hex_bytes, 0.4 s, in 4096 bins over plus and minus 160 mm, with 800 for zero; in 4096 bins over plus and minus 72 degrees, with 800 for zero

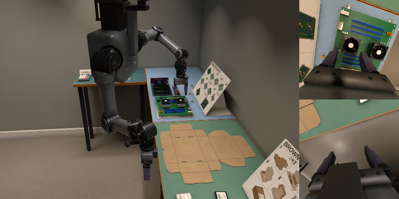R -19 798 885, 0 100 0, -4 0 -100, 94. L 219 787 1670, 2 97 -23, -99 -1 -14, 66. Base. Camera 897, -1 45 90, 100 1 0

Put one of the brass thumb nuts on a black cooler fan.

8037FB7FD80080080000039269575B86C7A6572625800800800
